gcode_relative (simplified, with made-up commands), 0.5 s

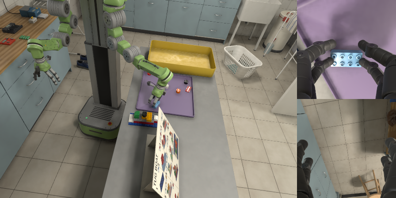R 427 -167 107, 0 0 -100, 0 100 0, 126, tips 18 -74 147, 18 74 147, -18 74 147, -18 -74 147. L 332 561 40, -5 -18 -98, -96 27 0, 36, tips 18 27 146, 18 -25 146, -18 -32 147, -18 32 147. Base. Camera 1300 673 1044, -69 -11 -71, -24 97 8

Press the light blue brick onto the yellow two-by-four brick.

T1 G91 G1 X0.1 Y0.3 Z0.0
T2 G91 G1 X7.2 Y0.0 Z19.8 A-0.5 B0.0 C1.0 S41.3
T2 M100 (middle) 0.0 5.2 -1.5
T2 M100 (ring) 0.0 -3.9 -1.6
